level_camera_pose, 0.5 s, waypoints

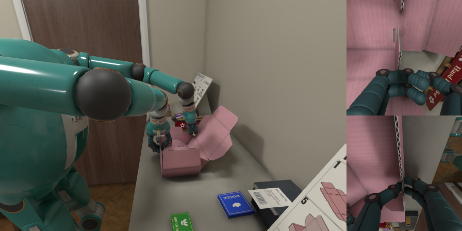R -65 374 661, -3 95 30, -99 1 -13, 0, tips 0 -9 144, 12 5 146, -12 5 145. L 85 378 781, 15 97 20, -16 -18 97, 0, tips 0 31 129, 12 22 95, -12 21 94. Base. Camera 425, -1 33 94, 100 2 0
R484594415497595530401501487000t500500500i500500500m500500500 L521594445515597520484482597000t500500500i500500500m500500500 B500500500

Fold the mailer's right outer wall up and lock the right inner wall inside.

R484596415497595530401501487000t500527484i500478488m500479488 L511597444514597520484482597000i500499502
